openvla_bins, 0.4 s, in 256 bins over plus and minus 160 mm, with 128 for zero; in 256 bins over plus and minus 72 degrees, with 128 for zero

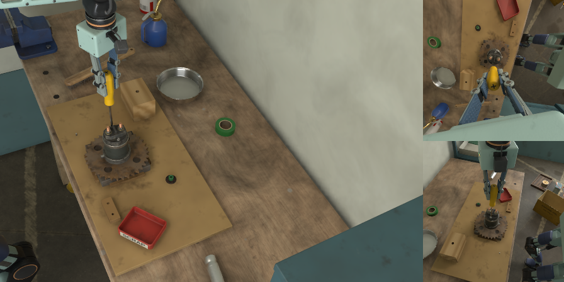R -252 -139 1201, -8 66 75, -60 57 -56, 26. Camera 1125, 8 -65 -76

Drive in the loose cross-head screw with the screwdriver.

128 128 128 121 180 189 0
